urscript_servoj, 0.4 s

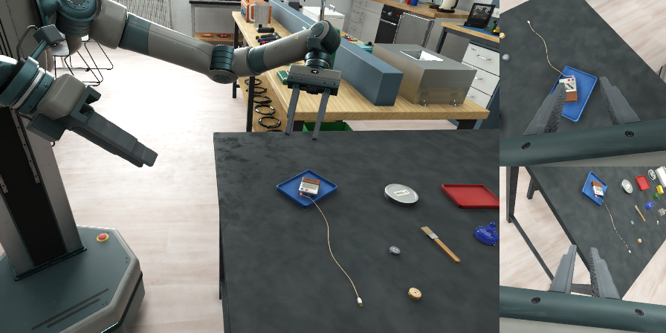R joints 86 19 -79 102 -100 57 -27, 618 154 211, 21 67 -71, 88 19 44, 22. L joints 36 60 -2 75 -86 97 -59, 615 563 137, 36 -57 -74, -85 -53 1, 57. Torso joints 663. Camera 1070 -22 498, -62 57 -54, 65 76 5
servoj([1.5014, 0.3243, -1.3710, 1.7775, -1.7464, 0.9885, -0.4694]) # right
rq_move(211) # right
servoj([0.6228, 1.0500, -0.0341, 1.3059, -1.5076, 1.6965, -1.0347]) # left
rq_move(141) # left
set_torso([0.663])

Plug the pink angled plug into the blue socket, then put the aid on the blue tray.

servoj([1.5014, 0.3236, -1.3713, 1.7761, -1.7466, 0.9887, -0.4698]) # right
servoj([0.5780, 1.0911, 0.0105, 1.4045, -1.4503, 1.7099, -0.9513]) # left
